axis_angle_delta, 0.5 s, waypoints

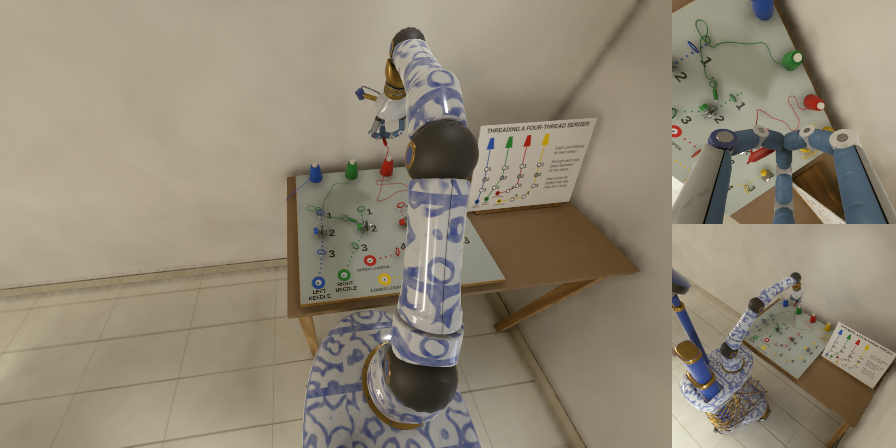R 673 -78 1041, 25 1 -97, 50 -86 12, 0, tips 0 -8 133, 6 4 132, -7 4 133. Base. Head -6 51. Camera 15 143 1456, 62 -7 -78, -11 -99 0

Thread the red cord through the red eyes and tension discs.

position: 2.3 3.3 -4.7; rotation: 0.36 -0.84 0.40 0.1; thumb: 0.0 0.4 -0.2; index: -0.4 -0.2 -0.3; middle: 0.4 -0.4 -0.4
base: 0.0 0.0 0.0
head: 0.1 0.0
